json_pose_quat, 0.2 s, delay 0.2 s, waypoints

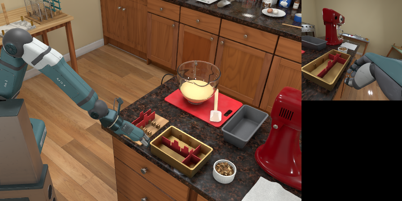R -49 -541 1031, 30 -41 -86, -73 -68 7, 14, tips 15 32 124, 21 62 126, 4 61 125. Base. Camera -952 -495 1915, 80 -6 -60, -7 -100 1
{"arm": {"position": [-0.049, -0.541, 1.031], "rotation": [0.135, 0.889, -0.374, 0.226], "gripper": 0.014, "thumb": [0.015, 0.032, 0.124], "index": [0.021, 0.062, 0.126], "middle": [0.004, 0.061, 0.125]}, "base": [0.000, 0.000, 0.000]}

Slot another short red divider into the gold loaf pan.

{"arm": {"position": [-0.050, -0.540, 1.031], "rotation": [0.136, 0.889, -0.375, 0.225], "thumb": [0.015, 0.033, 0.124], "middle": [0.004, 0.062, 0.125]}, "base": [0.042, 0.000, 0.007]}
